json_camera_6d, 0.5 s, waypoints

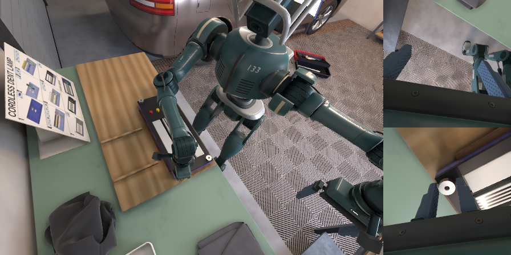R -49 177 701, -12 56 82, -21 -82 53, 30. L 343 223 464, -12 56 82, -69 -64 33, 110. Base. Camera 1564, 12 -56 -82
{"right": {"position": [-0.049, 0.177, 0.701], "rotation": [-0.970, 0.106, -0.220, -0.210, -0.820, 0.532], "gripper": 0.030}, "left": {"position": [0.343, 0.223, 0.464], "rotation": [-0.709, 0.526, -0.470, -0.695, -0.637, 0.334], "gripper": 0.110}, "base": [0.000, 0.000, 0.000]}

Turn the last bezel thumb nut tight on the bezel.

{"right": {"position": [-0.049, 0.177, 0.701], "rotation": [-0.168, 0.799, -0.577, -0.978, -0.209, -0.006], "gripper": 0.030}, "left": {"position": [0.343, 0.223, 0.464], "rotation": [-0.709, 0.526, -0.470, -0.695, -0.637, 0.334], "gripper": 0.110}, "base": [0.000, 0.000, 0.000]}
